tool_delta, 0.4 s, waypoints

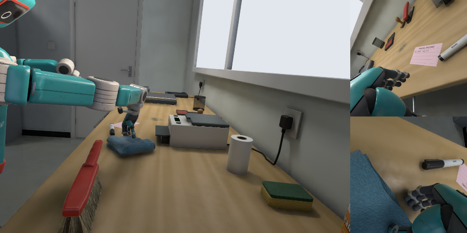R -140 269 764, 29 91 -30, -64 42 64, 34, tips 10 9 82, 14 53 83, 3 53 83, -8 53 80, -18 54 72. L -357 184 936, 4 100 4, -81 6 -59, 63, tips 10 8 81, 14 -68 82, 3 -70 83, -9 -70 81, -18 -67 68. Camera 287, 2 22 97, 100 -9 0

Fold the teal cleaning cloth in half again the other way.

R499496503515496503487t500507500i500494500m500494500r500493500l500494500 L500500500500500500500t500499500i500499500m500500500r500500500l500500500
